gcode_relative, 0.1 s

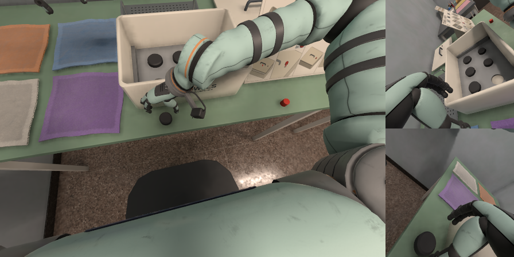R 371 14 864, 0 0 -100, 25 97 0, 65, tips 13 0 104, 18 78 105, 3 78 105. L 575 166 1033, 0 0 -100, -42 91 0, 58, tips 13 -4 105, 18 -74 106, 3 -75 105. Base. Camera 180 -15 1237, 29 -12 -95, -22 -97 6

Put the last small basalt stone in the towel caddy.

T1 G91 G1 X0.6 Y0.8 Z-11.0 A0.0 B0.0 C0.0 S64.8
T2 G91 G1 X0.0 Y0.0 Z0.0 A0.0 B0.0 C0.0 S57.8
